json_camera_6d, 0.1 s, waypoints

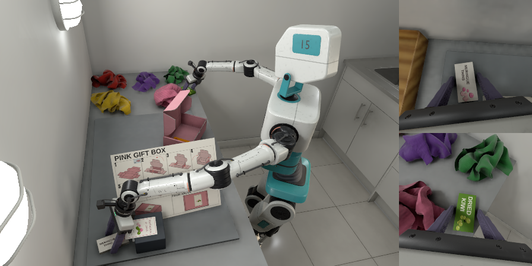R -78 -301 2009, -37 42 83, 76 -37 53, 72. L -332 407 1096, -38 81 44, -45 -58 68, 70. Base. Camera 1932, 6 -78 -63
{"right": {"position": [-0.078, -0.301, 2.009], "rotation": [-0.532, -0.827, 0.181, 0.760, -0.371, 0.533], "gripper": 0.072}, "left": {"position": [-0.332, 0.407, 1.096], "rotation": [-0.807, -0.061, -0.588, -0.450, -0.581, 0.678], "gripper": 0.070}, "base": [0.000, 0.000, 0.000]}

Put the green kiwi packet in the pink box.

{"right": {"position": [-0.078, -0.301, 2.008], "rotation": [-0.536, -0.827, 0.173, 0.753, -0.375, 0.540], "gripper": 0.069}, "left": {"position": [-0.331, 0.408, 1.096], "rotation": [-0.807, -0.059, -0.588, -0.451, -0.581, 0.678], "gripper": 0.070}, "base": [0.000, 0.000, 0.000]}
